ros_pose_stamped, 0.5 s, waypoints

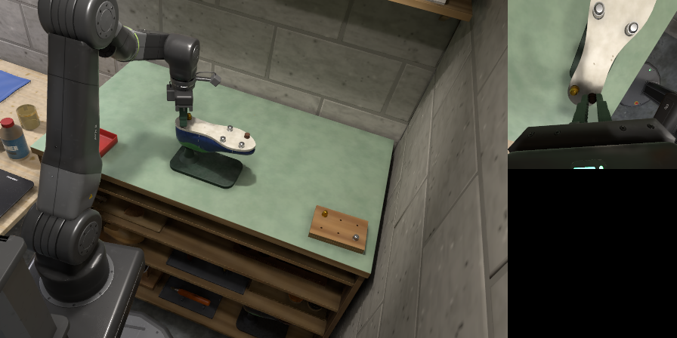R 523 -141 179, -1 -1 -100, -96 -28 1, 15. Base. Camera -413 -366 962, 71 0 -71, 12 -98 13
pose: {position: {x: 0.5225, y: -0.1408, z: 0.1787}, orientation: {x: 0.800, y: -0.601, z: -0.001, w: 0.004}}
gripper: {position: 0.0145}
base: {forward: 0.0000, left: 0.0000, turn_left: 0.000}

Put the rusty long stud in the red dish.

pose: {position: {x: 0.5230, y: -0.1402, z: 0.1844}, orientation: {x: 0.966, y: -0.259, z: -0.003, w: 0.000}}
gripper: {position: 0.0000}
base: {forward: 0.0000, left: 0.0001, turn_left: 0.000}
